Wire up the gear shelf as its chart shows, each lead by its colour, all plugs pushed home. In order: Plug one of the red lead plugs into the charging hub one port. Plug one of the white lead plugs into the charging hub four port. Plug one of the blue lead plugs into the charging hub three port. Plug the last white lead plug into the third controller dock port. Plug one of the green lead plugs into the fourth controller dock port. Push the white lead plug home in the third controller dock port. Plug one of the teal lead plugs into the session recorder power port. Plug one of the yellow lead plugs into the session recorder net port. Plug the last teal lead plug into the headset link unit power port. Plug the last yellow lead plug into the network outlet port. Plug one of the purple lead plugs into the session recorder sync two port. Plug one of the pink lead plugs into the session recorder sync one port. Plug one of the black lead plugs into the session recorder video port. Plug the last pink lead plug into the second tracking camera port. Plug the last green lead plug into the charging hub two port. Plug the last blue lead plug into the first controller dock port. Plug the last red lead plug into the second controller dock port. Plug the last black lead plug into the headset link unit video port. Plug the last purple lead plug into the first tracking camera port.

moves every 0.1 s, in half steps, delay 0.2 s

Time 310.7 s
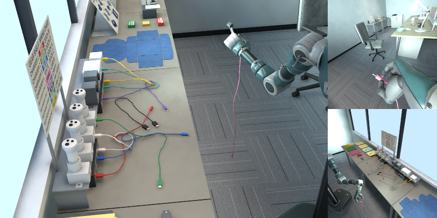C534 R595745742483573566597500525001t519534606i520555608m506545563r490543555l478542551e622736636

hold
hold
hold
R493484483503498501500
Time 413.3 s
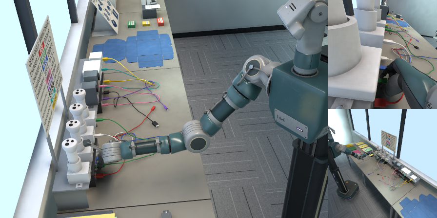C534 R419780559454588507516500599001t508537622i515560626m506545562r490543556l478542551e519732539

R493500500501494502500
R494498499501488502500
R498498501499484503500
R499500503498482501500
R501498502500482500500
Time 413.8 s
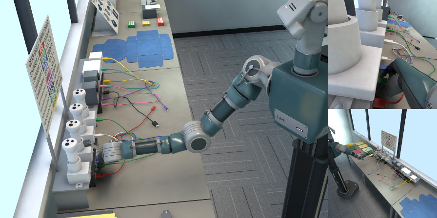C534 R419780559454589506512500599001t508536622i515560626m506545562r490543556l478542551e521733540

R503498501501486502500t513534483
R502498499501492502500
hold
hold
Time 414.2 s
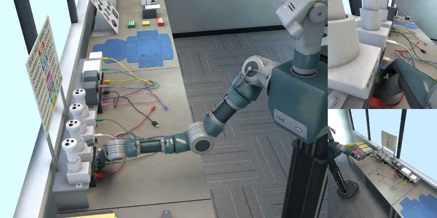C534 R419780560454589500501500600002t509536622i516560626m506545562r490543556l478542551e525736542

R502498499t506519493i504478491
R503498501500500500500t499500500i500499500
R502498499t500499500i499501500
Rt500499500i499502500
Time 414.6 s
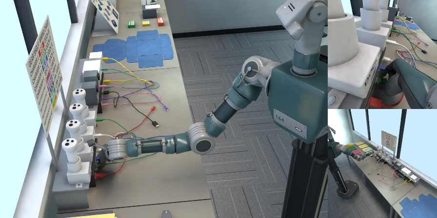C534 R419781560454589500500500600002t510535622i518560626m506545562r490543556l478542551e525737543

R506496498t501499499i499501499
R509492499t501498500i499502500
R514486500500496500500t503493501i499506499m500499504r500498504l500499503
R519482499500492500500t504494502r500499503
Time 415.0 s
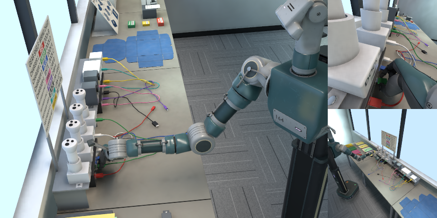C534 R420780560454589500500500600006t510533622i516563626m506545562r490543556l478542551e526737543

R524484501500490500500i500503500m500499508r500498507l501498506
R526486499500492500500t503498501m500500505r500500504l500499503
R520492501i500499500m500500503r500500504l500500503
Rm500500502r500500502l500500502
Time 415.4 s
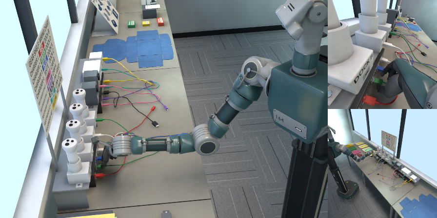C534 R423777560454589497494500600014t513527624i515569626m506544569r490541561l478540555e530740544

Rm500500502r500500502
Rm500500502
Rm500500502r500499502l501500501
Rm500500502
R518486498m500500502
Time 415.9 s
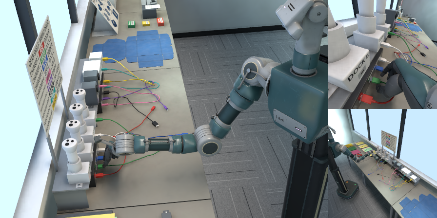C534 R425777560454589497493500600014t515526624i515568625m506544572r490541564l478540558e532742545

R544468494l500499501
R565462493e547524509
R570472497e548524518
R564484503e544520533
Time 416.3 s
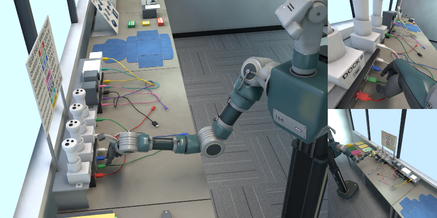C534 R431773559454589497493500600014t515526624i515568625m506543574r490540566l479539559e535744545

R555490507e537516538
R545490510e533512528
R543490510e530510516
R533492507
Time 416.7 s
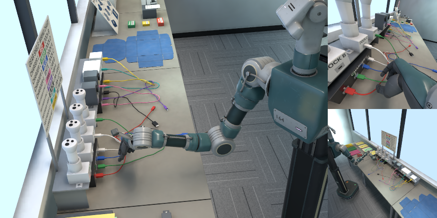C534 R443769560454589497493500600014t515526624i515568625m506543574r490540566l478539559e546748551

R517496503
hold
hold
hold
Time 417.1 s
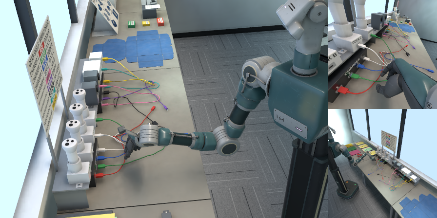C534 R448768561454589497494500600014t515526624i515568625m506543574r490540566l478539559e551750553

hold
Rt500496501i499505501
Rt500484502i499518502
Rt500471501i499530500
Rt500467498i500531497
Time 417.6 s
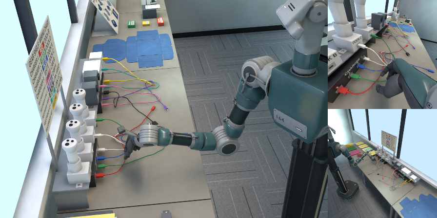C534 R448768561454589497494500600018t515524625i515570626m506543574r490540566l478539559e551750553

Rt501476496i501521496
Rt500488497
hold
hold
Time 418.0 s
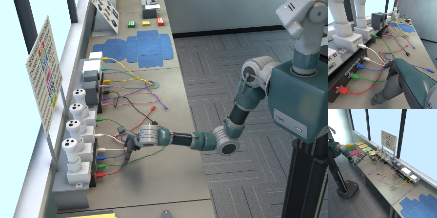C534 R448768561454589497494500600068t515490624i515604624m506543574r490540566l478539559e551750553

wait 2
R497502495501500502500t501509502i500490502
R491506489t501514502i500485502
R487508484t501515499i500484497
R487508484499500503500t500511495i500488492
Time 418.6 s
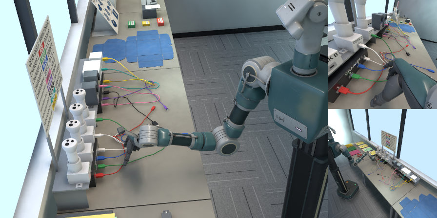C534 R447769561454589497493500600065t515492624i515600625m506543574r490540566l478539559e550750553

R488506486t499509489i500489484
R489506488499500503500t500511484i501489486
R488508489t501510487i501490491
R486510490t501513492i501490497
